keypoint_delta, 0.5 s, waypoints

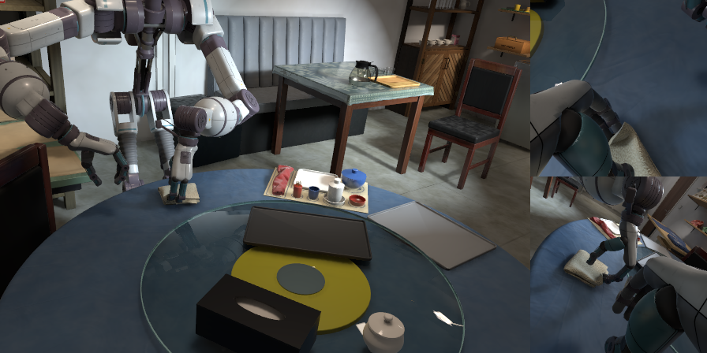R -423 654 1262, 14 99 5, 94 -15 31, 36, tips 21 30 153, 30 86 154, 6 86 154. L -247 740 1392, -27 90 33, -25 -40 88, 46, tips 22 -25 153, 29 -92 154, 6 -91 154. Base. Camera 794, 4 43 90, 100 -9 0

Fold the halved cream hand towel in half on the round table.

R500500500496501499504499501t500500500i500500500m500500500 L511502511480495496488500491t500501500m500500500 B500500500
